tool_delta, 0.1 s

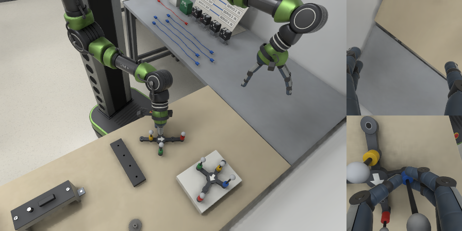R 6 719 448, 1 99 11, -12 -11 99, 5, tips 0 -10 143, 12 10 146, -12 13 146. L 375 483 496, 21 95 -25, -86 30 41, 126, tips 0 75 145, 12 -74 147, -12 -74 147. Base. Camera 753, 7 81 58, 100 -9 0

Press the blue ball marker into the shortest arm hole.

R500500498500500500501t500498500i500502500m500502500 L500500500t500500500 B500500500
